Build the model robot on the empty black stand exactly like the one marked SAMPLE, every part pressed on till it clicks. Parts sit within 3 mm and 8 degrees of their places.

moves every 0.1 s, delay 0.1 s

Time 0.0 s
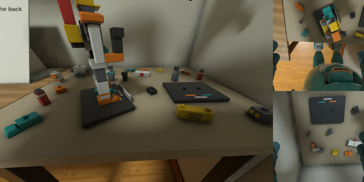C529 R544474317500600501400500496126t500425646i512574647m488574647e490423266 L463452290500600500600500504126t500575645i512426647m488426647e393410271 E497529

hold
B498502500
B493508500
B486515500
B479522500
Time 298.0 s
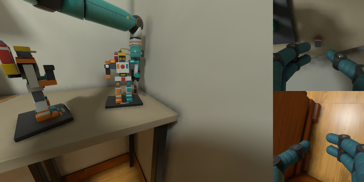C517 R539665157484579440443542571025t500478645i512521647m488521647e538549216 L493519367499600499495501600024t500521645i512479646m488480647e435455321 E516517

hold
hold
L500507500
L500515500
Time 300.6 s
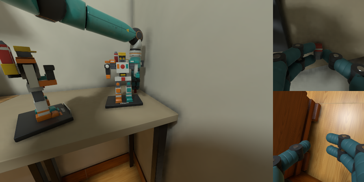C517 R539665157484579440443542571025t500478645i512521647m488521647e538549216 L493529367500600499495501600008t500513645i512487646m488488646e435460322 E516517

L500493500t500494498
L500484500
L500473500m500505499
L500465500500503500500
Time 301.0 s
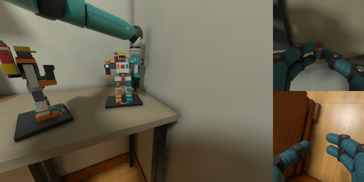C517 R539665157484579440443542571025t500478645i512521647m488521647e538549216 L493524367499600499495500600008t500513645i512487646m488488646e435456321 E516517

L500464498500518500500
L499469496500534500500e497483497
L498475494500543500500
L497480493500545500500
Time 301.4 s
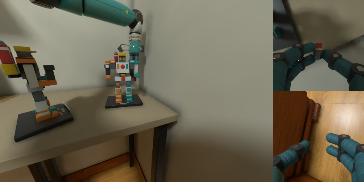C517 R539665157484579440443542571025t500478645i512521647m488521647e538549216 L493510366500600500530500596008t500513645i512487646m488488647e433449320 E516517

L497482491500546501500
L497482490500546501500
L497483490500547500500
L496484489500547500500
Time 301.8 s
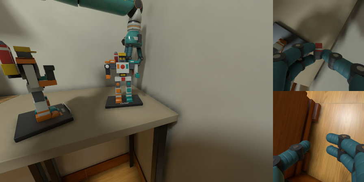C517 R539665157484579440443542571025t500478645i512521647m488521647e538549216 L491502362499600500584500554008t500513645i512487646m488488647e430447319 E516517

L496484488500546501500
L496484488500546501500
L496484488500546501500e491492496
L495485487500546501500e490492496
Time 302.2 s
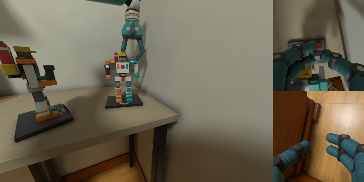C517 R539665157484579440443542571025t500478645i512521647m488521647e538549216 L489495357499600501599501486008t500513645i512487646m488488647e425444318 E516517

L496485487499546501500e492495497
L496485487499546501500e492496497
L496487487500545501500e492495497
L496487487500543501500
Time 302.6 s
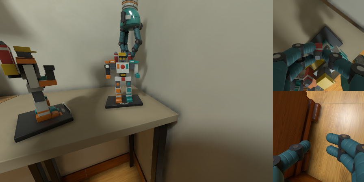C517 R539665157484579440443542570025t500478645i512521647m488521647e538549216 L488488351499600502567502426008t500513645i512487646m488488647e422442317 E516517

L496489487500537501500
L496494487499529501500
L496502491499518500500
L498509495500509500500
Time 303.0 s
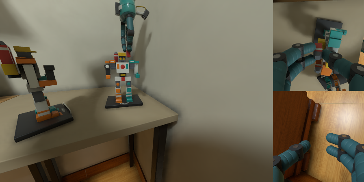C517 R539665157484579440443542571025t500478645i512521647m488521647e538549216 L486484346499600502522502402008t500513645i512487646m488488647e418442316 E516517

L500508498
hold
L500500500
hold
